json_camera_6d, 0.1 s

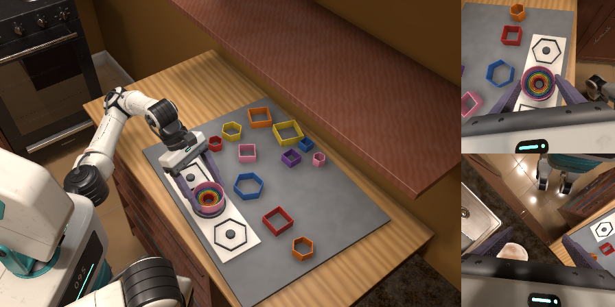R -90 330 692, 1 66 75, 21 -74 64, 128. L -62 111 1157, 41 81 42, -63 59 -51, 87. Base. Camera 1911, 0 -66 -75
{"right": {"position": [-0.090, 0.330, 0.692], "rotation": [-0.978, -0.155, 0.142, 0.210, -0.737, 0.642], "gripper": 0.128}, "left": {"position": [-0.062, 0.111, 1.157], "rotation": [0.658, 0.060, -0.751, -0.632, 0.586, -0.507], "gripper": 0.087}, "base": [0.000, 0.000, 0.000]}

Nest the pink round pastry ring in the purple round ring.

{"right": {"position": [-0.090, 0.330, 0.692], "rotation": [-0.978, -0.155, 0.142, 0.210, -0.737, 0.642], "gripper": 0.128}, "left": {"position": [-0.062, 0.122, 1.170], "rotation": [0.661, 0.057, -0.748, -0.632, 0.580, -0.514], "gripper": 0.102}, "base": [0.000, 0.000, 0.000]}
